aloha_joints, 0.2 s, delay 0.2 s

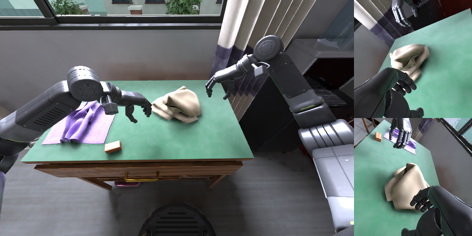R joints 82 36 -45 78 89 -89 -35, 591 -182 293, -1 0 -100, 33 94 0, 50, tips 15 14 124, 21 80 125, 4 79 125, -12 80 122, -27 82 109. L joints 78 52 -57 114 79 -73 7, 494 149 258, 0 0 -100, -64 77 0, 41, tips 15 -19 124, 21 -74 125, 4 -75 125, -13 -76 122, -27 -78 109. Torso joints 170. Base. Head 0 39. Camera 170 0 631, 65 0 -76, 0 -100 0
[1.369, 0.901, -0.987, 1.998, 1.379, -1.275, 0.128, 0.42, 0.015, -0.019, 0.124, 0.021, -0.074, 0.125, 0.004, -0.075, 0.125, -0.013, -0.076, 0.122, -0.027, -0.078, 0.109, 1.436, 0.631, -0.790, 1.362, 1.558, -1.549, -0.608, 0.52, 0.015, 0.014, 0.124, 0.021, 0.080, 0.125, 0.004, 0.079, 0.125, -0.012, 0.080, 0.122, -0.027, 0.082, 0.109, 0.170, 0.000, 0.000, 0.000, 0.000, 0.680]

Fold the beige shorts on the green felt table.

[1.447, 0.666, -1.079, 1.821, 1.219, -1.281, 0.282, 0.44, 0.015, -0.018, 0.124, 0.021, -0.075, 0.125, 0.004, -0.075, 0.125, -0.013, -0.077, 0.122, -0.027, -0.078, 0.110, 1.450, 0.505, -0.830, 1.203, 1.530, -1.520, -0.740, 0.52, 0.015, 0.014, 0.124, 0.021, 0.080, 0.125, 0.004, 0.079, 0.125, -0.012, 0.080, 0.122, -0.027, 0.082, 0.109, 0.169, 0.000, 0.000, 0.000, 0.001, 0.680]
